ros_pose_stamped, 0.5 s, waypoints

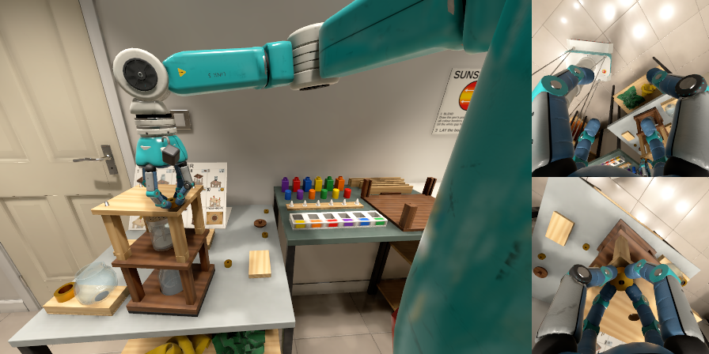R 485 -194 322, 0 -1 -100, 84 54 0, 18, tips 0 -14 122, 16 0 122, 0 18 122, -16 0 122. L 307 320 527, 1 0 -100, 63 77 0, 77, tips 0 45 123, 45 0 123, 0 -46 123, -46 0 123. Base. Head -50 20. Camera 136 -71 485, 61 -72 -34, -77 -64 0
right_pose: {position: {x: 0.4847, y: -0.1940, z: 0.3222}, orientation: {x: 0.479, y: 0.878, z: -0.003, w: 0.003}}
right_gripper: {position: 0.0179}
right_thumb: {thumb_x: 0.0000, thumb_y: -0.0138, thumb_z: 0.1225}
right_index: {index_x: 0.0158, index_y: 0.0000, index_z: 0.1218}
right_middle: {middle_x: 0.0000, middle_y: 0.0175, middle_z: 0.1222}
right_ring: {ring_x: -0.0157, ring_y: 0.0000, ring_z: 0.1220}
left_pose: {position: {x: 0.3068, y: 0.3200, z: 0.5273}, orientation: {x: 0.336, y: 0.942, z: 0.000, w: 0.003}}
left_gripper: {position: 0.0775}
left_thumb: {thumb_x: 0.0000, thumb_y: 0.0454, thumb_z: 0.1227}
left_index: {index_x: 0.0450, index_y: 0.0000, index_z: 0.1227}
left_middle: {middle_x: 0.0000, middle_y: -0.0455, middle_z: 0.1228}
left_ring: {ring_x: -0.0461, ring_y: 0.0000, ring_z: 0.1233}
base: {forward: 0.0000, left: 0.0000, turn_left: 0.000}
head: {pan: -0.871, tilt: 0.348}

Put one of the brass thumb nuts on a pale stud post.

right_pose: {position: {x: 0.4852, y: -0.1939, z: 0.3210}, orientation: {x: 0.693, y: 0.721, z: 0.001, w: 0.000}}
right_gripper: {position: 0.0037}
right_thumb: {thumb_x: 0.0000, thumb_y: 0.0170, thumb_z: 0.0976}
right_index: {index_x: -0.0232, index_y: 0.0000, index_z: 0.0860}
right_middle: {middle_x: 0.0000, middle_y: -0.0235, middle_z: 0.0852}
right_ring: {ring_x: 0.0242, ring_y: 0.0010, ring_z: 0.0842}
left_pose: {position: {x: 0.3069, y: 0.3196, z: 0.5274}, orientation: {x: 0.339, y: 0.941, z: 0.002, w: 0.000}}
left_gripper: {position: 0.0784}
left_thumb: {thumb_x: 0.0000, thumb_y: 0.0462, thumb_z: 0.1226}
left_index: {index_x: 0.0453, index_y: 0.0000, index_z: 0.1225}
left_middle: {middle_x: 0.0000, middle_y: -0.0461, middle_z: 0.1227}
left_ring: {ring_x: -0.0460, ring_y: 0.0000, ring_z: 0.1234}
base: {forward: -0.0001, left: 0.0000, turn_left: 0.000}
